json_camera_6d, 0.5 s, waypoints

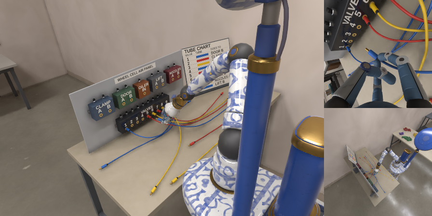R 6 68 1272, -48 56 68, 73 68 -5, 15, tips 0 28 100, 10 2 143, -8 2 143. Base. Camera 814, -9 -85 -51
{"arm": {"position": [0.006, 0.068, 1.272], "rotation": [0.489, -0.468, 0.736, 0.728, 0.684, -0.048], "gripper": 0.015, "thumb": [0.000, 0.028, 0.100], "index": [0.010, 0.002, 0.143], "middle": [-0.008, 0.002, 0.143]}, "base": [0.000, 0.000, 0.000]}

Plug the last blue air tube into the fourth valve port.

{"arm": {"position": [-0.051, 0.072, 1.297], "rotation": [0.709, -0.407, 0.576, 0.599, 0.779, -0.187], "gripper": 0.000, "thumb": [0.000, 0.028, 0.100], "index": [-0.003, 0.003, 0.137], "middle": [0.007, 0.000, 0.134]}, "base": [0.000, 0.000, 0.000]}
